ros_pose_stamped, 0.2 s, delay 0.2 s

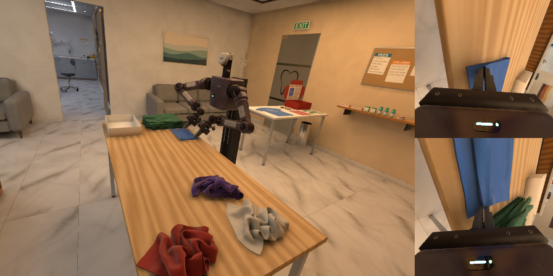R 367 -110 823, 74 -2 -67, 67 -2 74, 3. L 374 116 823, 74 -3 -67, 67 -3 74, 3. Base. Camera 1164 1453 1423, -52 -77 -36, -84 52 11
right_pose: {position: {x: 0.3669, y: -0.1098, z: 0.8231}, orientation: {x: 0.656, y: 0.636, z: 0.283, w: 0.291}}
right_gripper: {position: 0.0027}
left_pose: {position: {x: 0.3740, y: 0.1159, z: 0.8228}, orientation: {x: 0.659, y: 0.634, z: 0.281, w: 0.292}}
left_gripper: {position: 0.0035}
base: {forward: 0.0000, left: 0.0000, turn_left: 0.000}

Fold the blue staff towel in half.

right_pose: {position: {x: 0.3667, y: -0.1102, z: 0.8228}, orientation: {x: 0.657, y: 0.636, z: 0.282, w: 0.292}}
right_gripper: {position: 0.0045}
left_pose: {position: {x: 0.3743, y: 0.1169, z: 0.8221}, orientation: {x: 0.658, y: 0.634, z: 0.282, w: 0.292}}
left_gripper: {position: 0.0010}
